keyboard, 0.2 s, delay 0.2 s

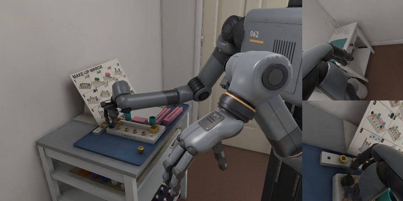R -213 510 961, -1 100 0, -57 -1 82, 13, tips 16 26 122, 25 66 124, 6 44 66, -13 42 57. L 79 303 355, 0 100 0, 96 0 28, 96, tips 17 13 122, 29 -106 123, 6 -107 125, -18 -107 121. Camera 1346, -2 38 92, 100 4 0

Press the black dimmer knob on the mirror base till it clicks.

R> r2 x5 thumb 0 2 0 index 0 -2 0
